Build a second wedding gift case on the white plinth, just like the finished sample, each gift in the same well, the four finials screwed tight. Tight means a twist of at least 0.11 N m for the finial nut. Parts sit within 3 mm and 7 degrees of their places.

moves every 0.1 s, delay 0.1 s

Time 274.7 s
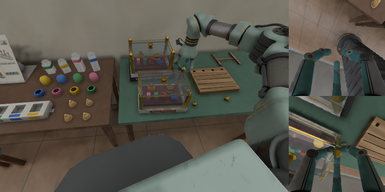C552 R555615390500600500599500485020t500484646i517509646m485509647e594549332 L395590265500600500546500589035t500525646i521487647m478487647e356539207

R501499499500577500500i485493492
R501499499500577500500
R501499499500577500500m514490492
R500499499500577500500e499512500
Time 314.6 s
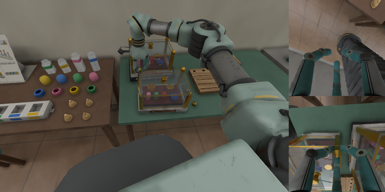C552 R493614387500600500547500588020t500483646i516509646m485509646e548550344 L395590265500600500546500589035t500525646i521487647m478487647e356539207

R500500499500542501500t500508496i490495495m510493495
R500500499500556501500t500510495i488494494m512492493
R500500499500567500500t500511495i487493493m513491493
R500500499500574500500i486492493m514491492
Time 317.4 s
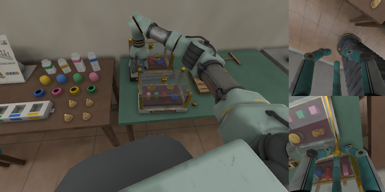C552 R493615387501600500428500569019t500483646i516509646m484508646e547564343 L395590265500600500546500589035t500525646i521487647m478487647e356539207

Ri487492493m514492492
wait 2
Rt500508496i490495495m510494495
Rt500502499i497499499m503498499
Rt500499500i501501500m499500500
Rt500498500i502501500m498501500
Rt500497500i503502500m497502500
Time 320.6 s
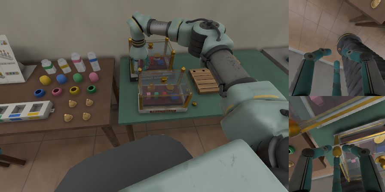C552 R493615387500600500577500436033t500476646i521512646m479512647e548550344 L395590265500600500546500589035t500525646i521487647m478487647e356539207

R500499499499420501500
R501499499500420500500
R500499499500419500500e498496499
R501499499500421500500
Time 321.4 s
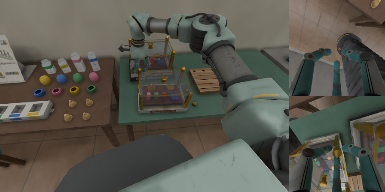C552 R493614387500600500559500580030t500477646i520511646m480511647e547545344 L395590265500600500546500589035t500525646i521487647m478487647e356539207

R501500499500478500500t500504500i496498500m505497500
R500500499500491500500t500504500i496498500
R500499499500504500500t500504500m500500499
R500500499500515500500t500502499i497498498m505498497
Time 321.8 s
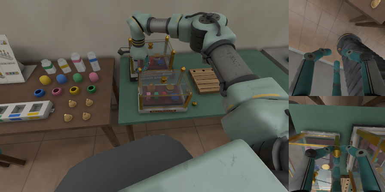C552 R493614387500600500539500592022t500482647i516510647m483509648e547545344 L395590265500600500546500589035t500525646i521487647m478487647e356539207

R500500499500529500500t500506497i492495496m511494495
R501500499500542500500t500507496i490494494m513492494
R501499499500556500500i490495495
R501499499500566500500m512492494
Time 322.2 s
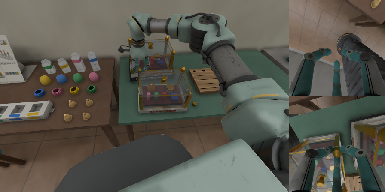C552 R493615387500600500565500576020t500483646i516508646m484510647e547545344 L395590265500600500546500589035t500525646i521487647m478487647e356539207

R500499499500573500500i490497495m511493494
R500499499500576500500t500507497i489496495m512492494
R500499499500577500500t500508496i487495494m513491493
R501499499500577500500t500510496i486494493m515490492e500510501
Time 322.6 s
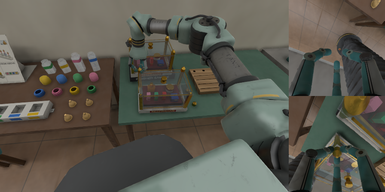C552 R493615387500600500600500510020t500483646i516509646m484510646e547547344 L395590265500600500546500589035t500525646i521487647m478487647e356539207

R501499499501577500500
R501499499501577500500t500509496i485494493m515489492
R501499499500577500500
R500499499500577500500
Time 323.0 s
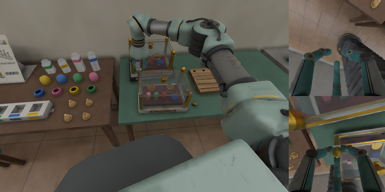C552 R492615390500600500575500434019t500483646i516508646m485510646e547550347 L394591268500600500546500589035t500525646i521487647m478487647e356540209

R500499499500577500500
R500499499500577500500
R500499499500577500500
R500499499500577500500i485496492e497514500
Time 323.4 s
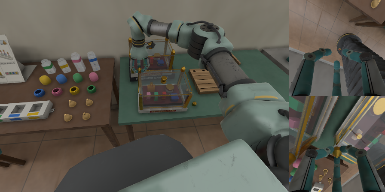C552 R492615391500600500502500400019t500483646i516508646m485509647e547553347 L394591268500600500546500589035t500525646i521487647m478487647e356540209

R500499499500577500500
R500499499500577500500
R500499499500577500500
R500499499500577500500
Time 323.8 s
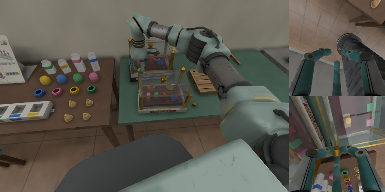C552 R493615387500600500428500431019t500483646i516508646m485509647e548556344 L395591265500600500546500589035t500525646i521487647m478487647e356539207

R500499499500577500500
R500499499500577500500
R500499499500577500500
R500499498500575500500
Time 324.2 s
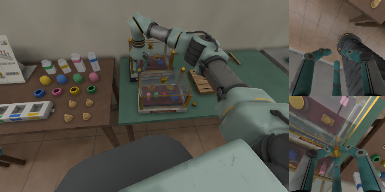C552 R493615387500600500400500506019t500482646i515508645m484508647e548560343 L395591265500600500546500589035t500525646i521487647m478487647e356539207

R500499499500569500500
R500499499500560500500
R501499499500548500500t500510495i486497494m514490492
R501499499500535500500
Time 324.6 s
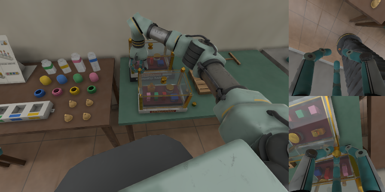C552 R493615387500600500430500571019t500482646i515508645m484508647e547563343 L395591265500600500546500589035t500525646i521487647m478487647e356539207

R501499499500521500500t500507497i490499497m510493495
hold
Rm511493494
Ri491498496
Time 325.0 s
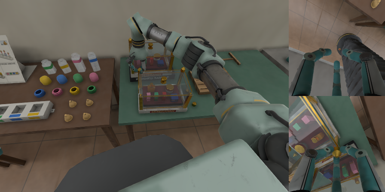C552 R493615387500600500448500586020t500482646i515509646m483508647e547564343 L395591265500600500546500589035t500525646i521487647m478487647e356539207

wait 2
Rt500505498i493498497m508495496
Rt500501499i498499499m502499499
Rt500499500i501500500m499500500
Rt500498500i502501500m498501500
Rt500497500i503502500m497502500
Rt500496500i503503500m497502500
Ri503502500
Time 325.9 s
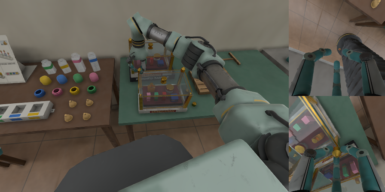C552 R493615387500600500449500586026t500479646i517510646m481510647e547564343 L395591265500600500546500589035t500525646i521487647m478487647e356539207

Ri503501500m498502500
R501499499500499500500t500499500
R501499499500493500500t500499500
R501498499500484500500
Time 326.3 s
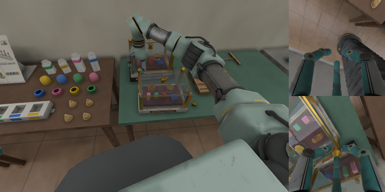C552 R493615387500600500448500586032t500477646i520512646m478512647e547564343 L395591265500600500546500589035t500525646i521487647m478487647e356539207

R501498499500470500500
R500498499500457500500
R500499499500444500500
R501499499500434500500
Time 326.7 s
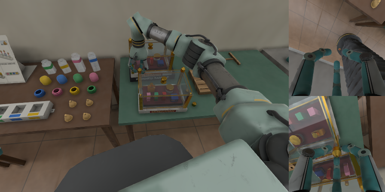C552 R493615387501600500424500565033t500476646i521512646m478512647e547563343 L395591265500600500546500589035t500525646i521487647m478487647e356539207

R501499499500428500500
R501499500500425501500
R501499500500424501500e501492501
R501499499500423500500
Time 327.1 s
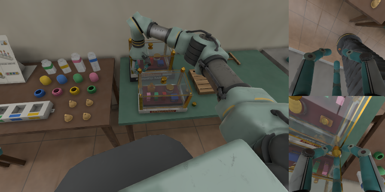C552 R493615387500600500400500494033t500476646i521512646m478512647e548559343 L395591265500600500546500589035t500525646i521487647m478487647e356539207

R501499499500423500500
R501499499500423500500
R501499499500423500500
R501499500500423500500
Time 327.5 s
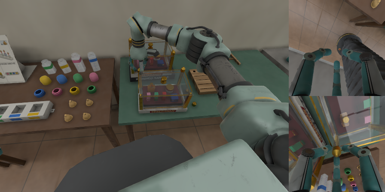C552 R493615387500600500437500423033t500476646i521512646m478512647e548556344 L395591265500600500546500589035t500525646i521487647m478487647e356539207

R501499500500423500500
R501499500500423500500
R500499499500423500500
R500499499500423500500
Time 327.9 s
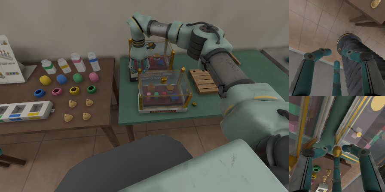C552 R493615387500600500514500401033t500476646i521512646m478512647e548552344 L395591265500600500546500589035t500525646i521487647m478487647e356539207

R500499499500423500500
R501499499500423501500
R501499499500423501500
R501499499500423501500
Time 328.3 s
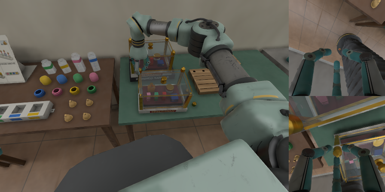C552 R493615387500600500582500443033t500476646i521512646m478512647e547549344 L395591265500600500546500589035t500525646i521487647m478487647e356539207

R501499499500423500500
R501499499500423500500e499497499
R501499499500423500500
R501499498500424500500
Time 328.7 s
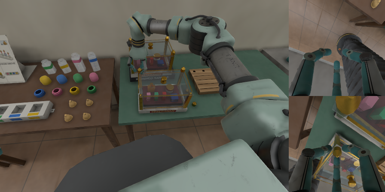C552 R493615387500600500598500522033t500476646i521512646m478512647e547547344 L395591265500600500546500589035t500525646i521487647m478487647e356539207

R501499499500430500500
R501499499500439500500t500504500i497498500m506497499
R501500499500452500500
R501500499500465500500i497498501
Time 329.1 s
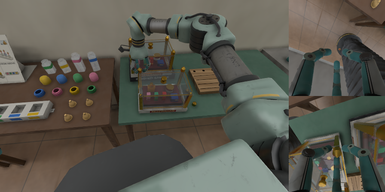C552 R493614387500600500558500582029t500478646i520511646m480511647e547545344 L395590265500600500546500589035t500525646i521487647m478487647e356539207

R501500499500479500500t500504500i496498500m504498500
R500500499500491500500t500504500i496498500m500501500
R500500499500504500500t500504500i496498500
R500500499500515500500t500502499i496498498m505498498
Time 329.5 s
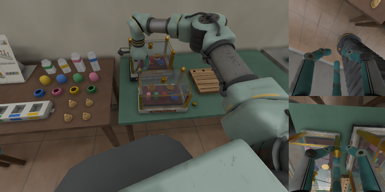C552 R493615387500600500537500593022t500482647i516510647m483510647e547545344 L395590265500600500546500589035t500525646i521487647m478487647e356539207

R501500499500529500500t500505497i491494495m511493495
R501500499500542500500t500506496i490494494m513492494
R501499499500556501500
R500499499500566500500i490496495
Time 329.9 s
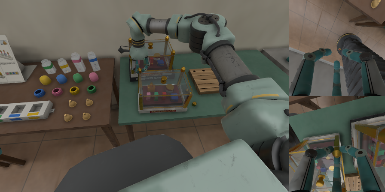C552 R493615387501600500564500577020t500482646i516508646m484509646e547545344 L395590265500600500546500589035t500525646i521487647m478487647e356539207

R500499499500573500500i490497496m510493495
R500499499500576500500t500507497i489496495m512492494
R500499499501576500500t500509497i487495494m513491493
R500499499501577500500t500510496i486494493m515490492
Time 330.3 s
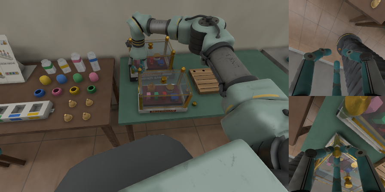C552 R493615387500600500599500511020t500482645i515508646m484509646e547547344 L395590265500600500546500589035t500525646i521487647m478487647e356539207

R500499499500577500500e501510500
R501499499500577500500
R501499499500577500500i485494493
R500499499500577500500m514489492
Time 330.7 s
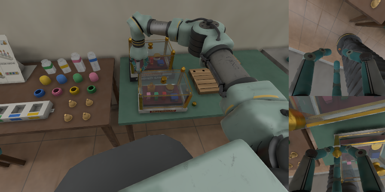C552 R493615387500600500576500434019t500483646i515508646m484510646e548549344 L395590265500600500546500589035t500525646i521487647m478487647e356539207

R500499499500577500500
R500499499500577500500
R500499499500577500500
R500499499501577500500
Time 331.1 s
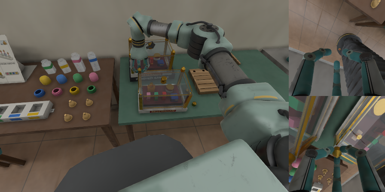C552 R493615387500600500503500400019t500483646i516508646m484509646e548552344 L395590265500600500546500589035t500525646i521487647m478487647e356539207

R500499499501577500500e501512499
R500499499500577500500
R500499499500577500500
R500499499500577500500i485496492
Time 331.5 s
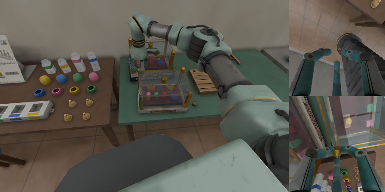C552 R493615387500600500429500430019t500483646i515508646m484509646e548555344 L395590265500600500546500589035t500525646i521487647m478487647e356539207

R500499499500577500500
R500499499500577500500
R500499499500577500500e497515498
R500499499500575500500
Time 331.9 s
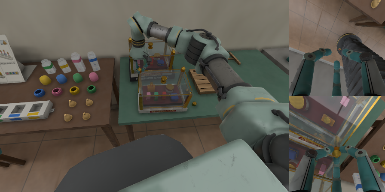C552 R492616390500600500400500504019t500482646i515508646m484508646e547559347 L394591268500600500546500589035t500525646i521487647m478487647e356540209

R501499499500570500500
R501499499500561500500
R501499499500548500500i487495494
R501499499500534500500
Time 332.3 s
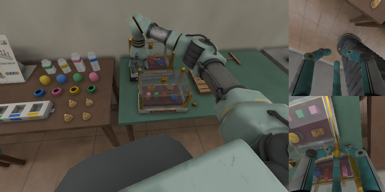C552 R493615387500600500429500570019t500482646i514509646m484508646e547563343 L395590265500600500546500589035t500525646i521487647m478487647e356539207

R501499499500521500500t500506497i491498497m510493495
Ri491498496
hold
hold
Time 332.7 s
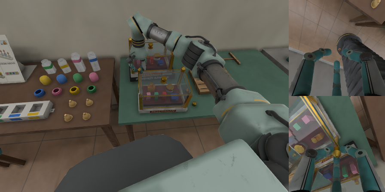C552 R493615387500600500448500585020t500482646i515509646m483508646e547564343 L395590265500600500546500589035t500525646i521487647m478487647e356539207

hold
Ri492497496
Rt500503499i496499499m505497498
Rt500499500i500501500m499500500
Rt500498500i501501500m499501500
Rt500497500i502502500m498501500
Rt500496500i503502500m497502500
Rt500497500i503502500
Ri503501500m497502500
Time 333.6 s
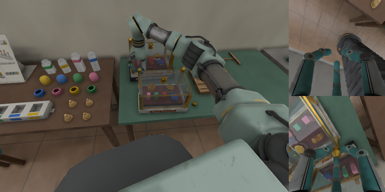C552 R493615387500600500448500585026t500479646i517510646m481510647e547564343 L395590265500600500546500589035t500525646i521487647m478487647e356539207

Rt500499500i503501500
R501499499500496500500m499501500
R501498499500489500500t500499500m500501500
R501498500501477500500
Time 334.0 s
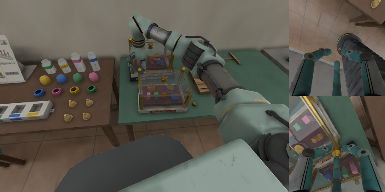C552 R493615387500600500446500584032t500477646i521512646m478511647e547564343 L395590265500600500546500589035t500525646i521487647m478487647e356539207

R501498500501464500500
R501499499500450500500
R500499499500438500500
R500499499500430500500
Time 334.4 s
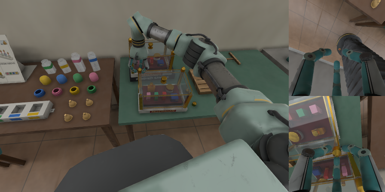C552 R493615387500600500418500558032t500476646i521512646m479512647e547562343 L395590265500600500546500589035t500525646i521487647m478487647e356539207

R501499499500426500500
R501499500500424500500
R501499500500424500500
R501499500500423500500
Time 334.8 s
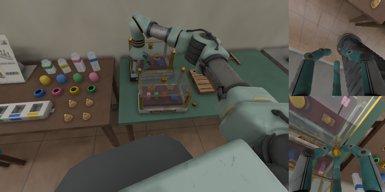C552 R493615387500600500402500483033t500476646i521512646m479512647e548558343 L395590265500600500546500589035t500525646i521487647m478487647e356539207

R501499499500423500500
R501499499500423500500
R501499499500423500500
R501499499500423500500e500493500
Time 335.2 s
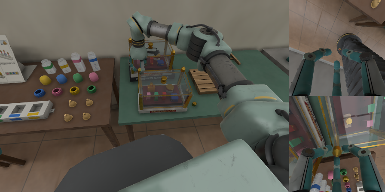C552 R493615387500600500446501416033t500476646i521512646m479512647e548554344 L395590265500600500546500589035t500525646i521487647m478487647e356539207

R501499499500423500500
R501499499499423500500
R500499499500423500500
R500499499500423500500
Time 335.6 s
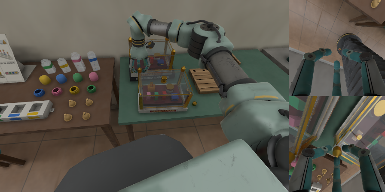C552 R492615391500600500526500403033t500476646i521512646m479512647e547552347 L394591268500600500546500589035t500525646i521487647m478487647e356540209

R500499499500423500500
R501499499500423500500
R501499499500423500500
R501499499500423501500
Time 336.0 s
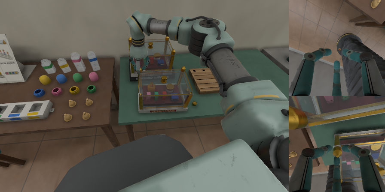C552 R491615391500600500588500453033t500476646i521512646m479512647e547549347 L394591268500600500546500589035t500525646i521487647m478487647e356540209

R501499499500423501500
R501499499500423500500
R501499499500424500500
R501499499500428500500
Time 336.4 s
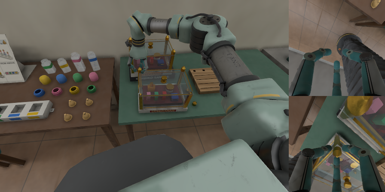C552 R492615391500600500594500533033t500476646i521512646m479512647e547547347 L394591268500600500546500589035t500525646i521487647m478487647e356540209

R501499499500434500500m501500500
R501500499500446500500t500504501i496498501m505497500
R501500498500458500500i496498501
R501500499500473500500t500504500i496498500m505497500
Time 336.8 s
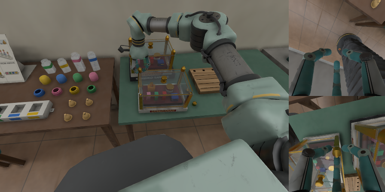C552 R492615391500600500552500585029t500478647i520511647m481511647e546545347 L394591268500600500546500589035t500525646i521487647m478487647e356540209

R500500499500485500500t500506500i494497500m505497500
R500500499500498500500t500503499i496497498m504498498
R500499499500509500500t500506497i492495495m509496495
R501500499500522500500t500509495i488492492m514493492
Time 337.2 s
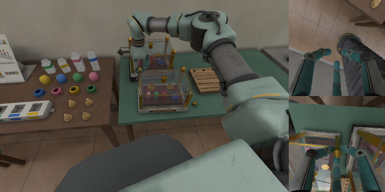C552 R492615390500600500538500593022t500482647i516510647m483509647e546544347 L394591268500600500546500589035t500525646i521487647m478487647e356540210

R500499499500535500500t500507496i490494494m511494494
R500499499500549500500t500506497i490496495e499507501
R500499499500562500500
R500499499500570500500
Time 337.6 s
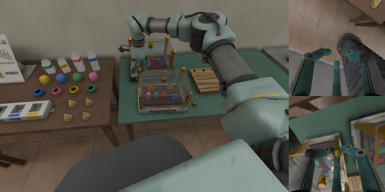C552 R492616390500600500569500572020t500483646i516509646m484509646e546545347 L394591268500600500546500589035t500525646i521487647m478487647e356540209

R500499499500574500500t500507497i488495495m511493494
R501499499500576500500t500508496i487494493m513492493
R501499499501577500500t500509496i485493493m514491492
R501498499501577500500
